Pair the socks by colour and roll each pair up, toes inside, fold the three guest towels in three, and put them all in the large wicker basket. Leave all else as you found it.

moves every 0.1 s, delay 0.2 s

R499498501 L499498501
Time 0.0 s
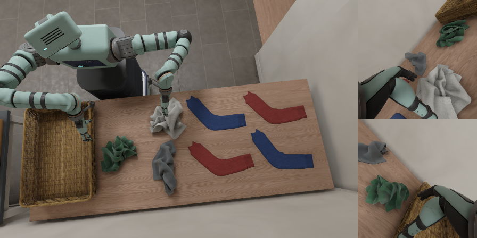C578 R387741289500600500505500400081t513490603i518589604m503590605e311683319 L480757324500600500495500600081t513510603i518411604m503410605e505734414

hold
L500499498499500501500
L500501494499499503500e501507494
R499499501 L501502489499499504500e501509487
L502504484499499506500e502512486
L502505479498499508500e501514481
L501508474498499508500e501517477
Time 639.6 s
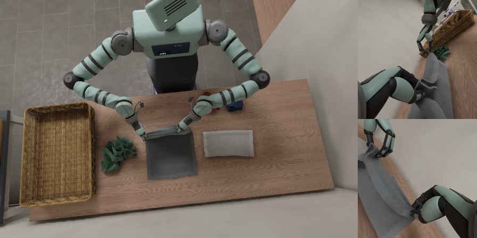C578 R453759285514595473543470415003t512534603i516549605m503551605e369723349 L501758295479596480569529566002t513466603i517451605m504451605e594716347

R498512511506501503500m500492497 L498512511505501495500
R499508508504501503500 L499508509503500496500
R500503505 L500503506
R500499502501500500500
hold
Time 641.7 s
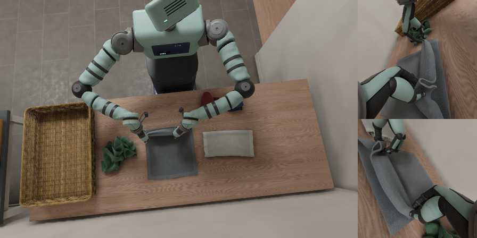C578 R451779284493599515542517411003t512532604i516548605m504549605e381725337 L499779290512599513570483569002t514466604i518452605m504451605e574714334

R500509492508501504500 L501510489505498493500
R500509493507501504500 L501511489506498493500
R499511493507501504500 L501511490506498494500
R499509494506501503500 L501509492505498495500
R500505497504501502500 L501506495503498496500
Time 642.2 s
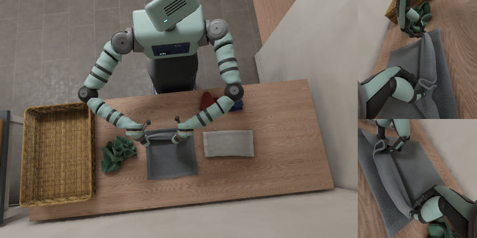C578 R451785280486594530539533414003t512532604i516548604m504548605e389727331 L498785284522594525565467568002t514466604i518452605m504451605e562717331

R500502499502500502500 L502502498
hold
L502499501
hold
L502499500
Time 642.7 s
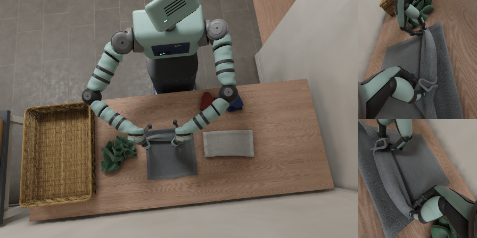C578 R451787279484593534538538415003t512532604i516548604m504548605e391728330 L498787282525593528563463568002t514466604i518452605m504451605e558718331

Lt501483493
L501499500t501484493i499510496
L501499500499500501500t501485494
L500498500497500502500t500490496i499507498m500504498
L499498499496500503500t500500499i499500500m500500499
L499498498496500503500t499506501i499496501m500497500
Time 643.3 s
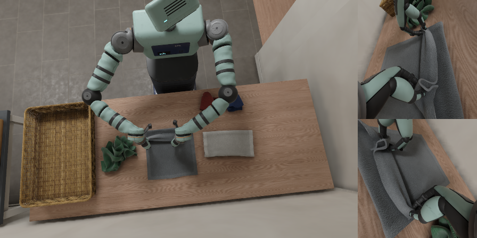C578 R451787279484593534538538415003t512532604i516548604m504548605e391728330 L498787282524593527563464569002t514467604i519452605m504451605e558718331

L499498498495500504500t499506500
L498498499495500504500t499509500i500493500m499495500
L498498499495499504500t500505500i500497500m500498500
L498498499495499505500t500506500i500495500m500495500
L499497498494499506500t500503500m500497500
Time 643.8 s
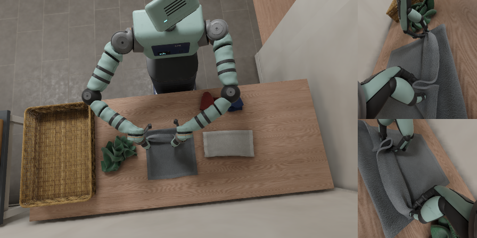C578 R451787279484593534538538415003t512532604i516547604m504548605e391728330 L497787280518597519565474571015t512474604i518447605m504447605e562719331

L499496498494500506500t500505500i500493500m500494500e508500502
L499495499494499506500t500502500i500495500m500498500
L499493500493498506500t500505500i500494500m500495500
L500491500494498505500t500503500i500498500m500498500
L501486500494497505500t500506500i500496500m500495500
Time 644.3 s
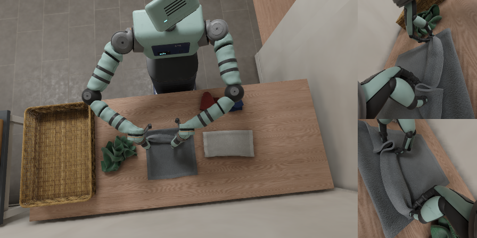C578 R451787279484593534538538415003t512532604i516547604m504548605e391728330 L495786278507599508566489575026t512479604i518440605m504441605e567719333

L502482500494495505500t501503500i500499500m500497500
L502479501495493505500t501505500i500496500m500495500
L502479501495492504500t500503500i500498500m500497500
L502482503495492503500t500504500i500496500m500496500
L504484504495491503500m500498500
